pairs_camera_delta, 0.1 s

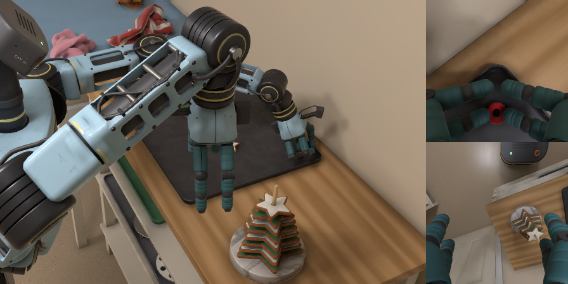R -6 46 830, -4 79 61, -12 -61 78, 112, tips 19 -66 131, 19 66 131, -19 66 131, -19 -66 131. L 249 33 1448, 47 76 44, -23 59 -78, 7, tips 19 12 108, 19 -11 109, -19 -15 109, -19 15 109. Base. Camera 912, 4 -79 -61

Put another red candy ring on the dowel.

R: position x=+0 y=+0 z=+0 | L: position x=+1 y=-6 z=-5 grip=-2 thumb thumb_x=+0 thumb_y=-1 thumb_z=-1 index index_x=+0 index_y=+1 index_z=-2 middle middle_x=+0 middle_y=+5 middle_z=-3 ring ring_x=+0 ring_y=-5 ring_z=-3 | base forward=+0 left=+0 turn_left=+0.0
